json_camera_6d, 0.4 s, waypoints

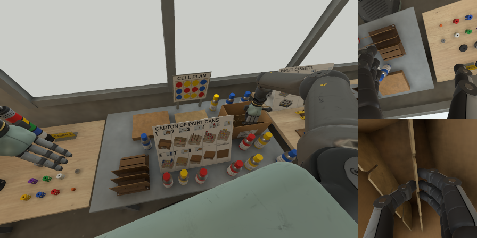R 444 16 876, -1 70 72, -8 71 -70, 0, tips 0 -9 145, 23 7 147, 0 8 147, -23 8 146. L -450 125 445, 0 62 79, -98 -14 12, 126, tips 0 76 145, 23 -74 147, 0 -74 147, -23 -74 147. Base. Camera 804, 0 -61 -79
{"right": {"position": [0.444, 0.016, 0.876], "rotation": [0.997, 0.063, -0.046, -0.077, 0.713, -0.697], "gripper": 0.000, "thumb": [0.000, -0.009, 0.145], "index": [0.023, 0.007, 0.147], "middle": [0.000, 0.008, 0.147], "ring": [-0.023, 0.008, 0.146]}, "left": {"position": [-0.450, 0.125, 0.445], "rotation": [-0.182, 0.773, -0.607, -0.983, -0.141, 0.116], "gripper": 0.126, "thumb": [0.000, 0.076, 0.145], "index": [0.023, -0.074, 0.147], "middle": [0.000, -0.074, 0.147], "ring": [-0.023, -0.074, 0.147]}, "base": [0.000, 0.000, 0.000]}

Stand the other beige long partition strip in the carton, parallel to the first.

{"right": {"position": [0.444, 0.018, 0.880], "rotation": [1.000, -0.003, -0.002, 0.001, 0.719, -0.695], "gripper": 0.000, "thumb": [0.000, -0.002, 0.142], "index": [0.023, 0.004, 0.145], "middle": [0.000, 0.004, 0.145], "ring": [-0.023, 0.004, 0.145]}, "left": {"position": [-0.450, 0.125, 0.445], "rotation": [-0.182, 0.773, -0.607, -0.983, -0.140, 0.116], "gripper": 0.126, "thumb": [0.000, 0.076, 0.145], "index": [0.023, -0.074, 0.147], "middle": [0.000, -0.074, 0.147], "ring": [-0.023, -0.074, 0.147]}, "base": [0.000, 0.000, 0.000]}
